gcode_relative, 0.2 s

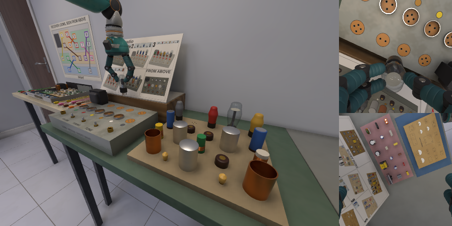R 297 -365 334, 0 1 -100, 0 100 1, 126, tips 0 -75 146, 12 74 147, -12 74 147. L 370 600 166, 1 1 -100, -69 73 0, 22, tips 0 19 144, 12 -21 146, -12 -20 145. Base. Head 49 23. Camera 169 70 236, 61 69 -39, 75 -66 0

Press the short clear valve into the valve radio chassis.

T2 G91 G1 X-22.7 Y35.1 Z-11.5 A-0.3 B-0.2 C14.0 S7.4
